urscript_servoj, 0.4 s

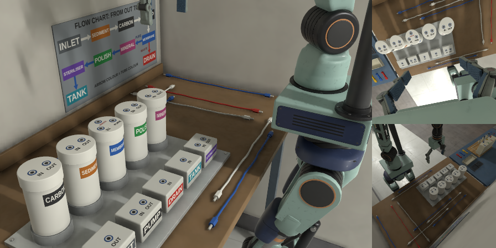R joints -38 4 1 98 0 78 39, 347 257 436, 0 0 -100, 0 -100 0, 138. Torso joints 435. Base. Camera -109 981 626, 43 -77 -48, -87 -49 1
servoj([-0.6686, 0.0692, 0.0127, 1.7087, -0.0010, 1.3638, 0.6812])
rq_move(0)
set_torso([0.435])
set_base([0.000, 0.000, 0.0000])

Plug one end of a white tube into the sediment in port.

servoj([-0.6023, 0.3250, -0.0220, 1.5157, 0.1173, 1.4280, 0.6913])
rq_move(93)
